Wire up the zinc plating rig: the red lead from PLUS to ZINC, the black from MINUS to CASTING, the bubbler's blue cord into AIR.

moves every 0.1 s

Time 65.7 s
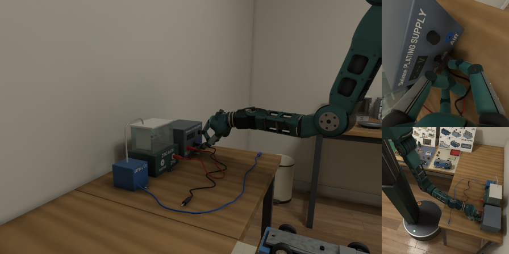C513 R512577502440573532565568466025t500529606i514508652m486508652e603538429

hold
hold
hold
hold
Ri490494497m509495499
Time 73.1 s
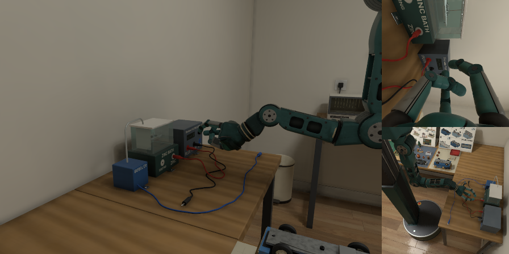C513 R511560465427518566528420553025t500530607i514508653m486508653e620541412

R494519466458500502500
R494517465459499500500
R494515465460498498500
R494513465462497496500
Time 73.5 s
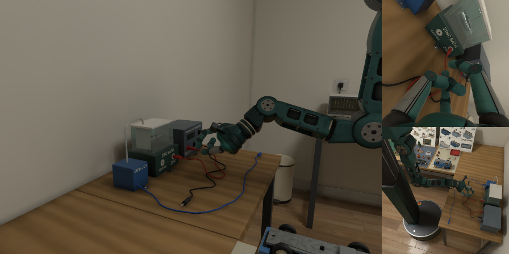C513 R509568449426552543529467590025t500530607i514508653m486508653e616541414

R493511466463496495500
R493509468463495494500
R494508469464494492500
R494507471465494490500
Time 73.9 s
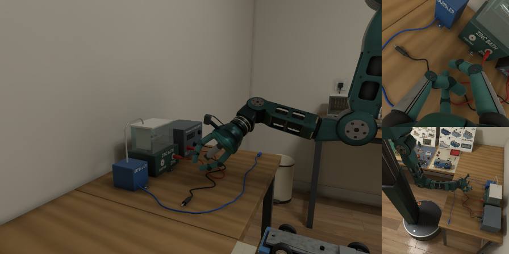C513 R507573434430571507522512597025t500530607i514508653m486508653e608540418

R494506473467493489500
R494506477468493487500
R495507480468493485500
R495508484471494484500
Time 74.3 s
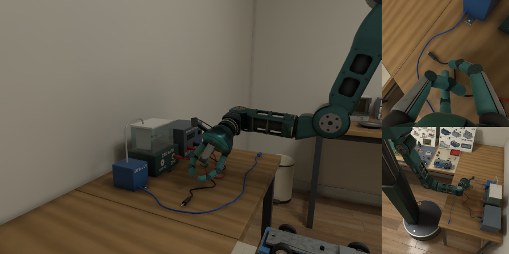C513 R504576420448574458520559578025t500530607i514508653m486508653e595537426

R494509489476496484500
R496508493483497487500
R498506496490498491500
R499504499496500495500
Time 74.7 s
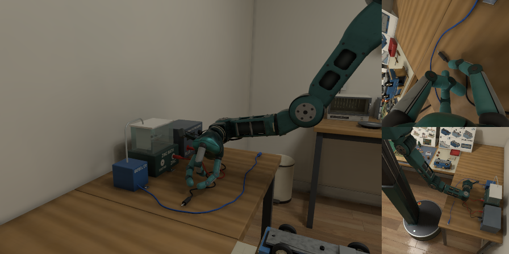C513 R503579416464568436530573561025t500530607i514508653m486508653e583531433

R499503500499500497500
hold
hold
R500500500500500500500
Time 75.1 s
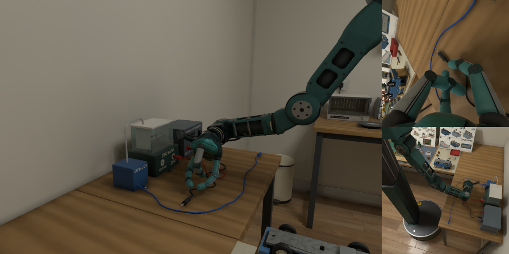C513 R503580416466568435532573560025t500530607i514508653m486508653e582530434

hold
R500500498
R496503492
R493505485
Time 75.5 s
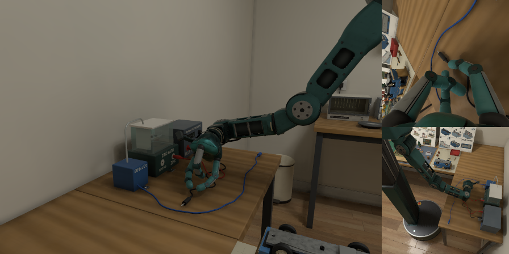C513 R502581415466568435532573560025t500530607i514508653m486508653e581530433

R492507485499500500500
R494510488
R496511493
R498510496
